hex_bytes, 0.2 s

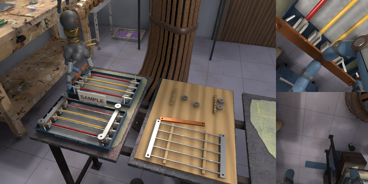R -420 493 1440, 0 100 0, 63 0 -77, 195, tips 0 -110 179, 109 0 179, 0 109 179, -109 0 179. L -301 651 914, 0 100 1, 96 0 -29, 12, tips 0 15 162, 116 0 177, 0 -16 162, -119 0 176. Camera 730, 0 65 76, 100 1 0

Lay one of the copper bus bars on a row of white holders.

8008008008008008000008008008008008008008008008008008008008047F78867FB80081DFFF800800800800800800800800800800800800
